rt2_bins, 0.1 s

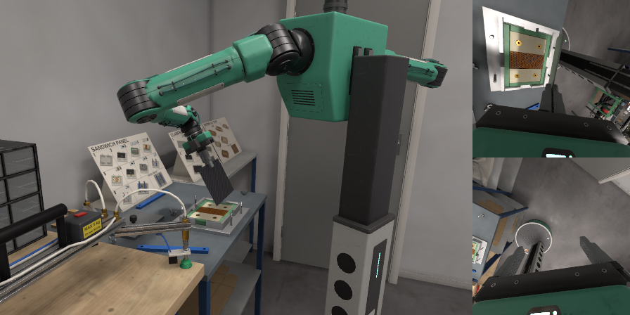R 285 -488 462, 0 0 -100, -35 -94 0, 110. L 399 230 222, -44 -24 -87, -74 -44 50, 1. Base. Camera -576 971 550, 72 -65 -24, -66 -75 2

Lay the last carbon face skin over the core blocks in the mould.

0 128 128 128 128 128 128 0 127 127 118 128 128 128 255 128 128 128
